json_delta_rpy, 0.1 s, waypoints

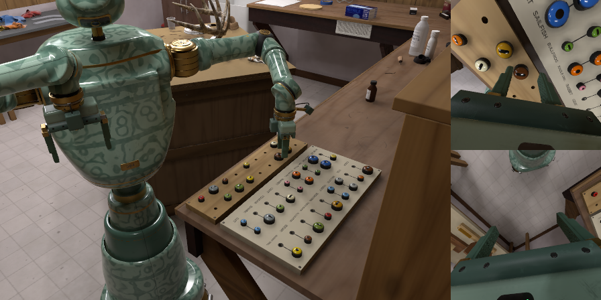R 324 -127 236, 0 0 -100, 0 100 0, 110. L 306 474 39, 1 0 -100, 93 -36 1, 47. Base. Camera 1139 -138 699, -76 36 -54, 45 89 -3

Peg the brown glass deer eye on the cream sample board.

{"right": {"position": {"x": 0.5, "y": -0.2, "z": 0.1}}, "left": {"position": {"x": -10.3, "y": -4.4, "z": -23.5}, "rotation": {"roll": -0.3, "pitch": 0.5, "yaw": 4.2}}, "base": {"forward": 0.0, "left": -0.2, "turn_left": -0.1}}
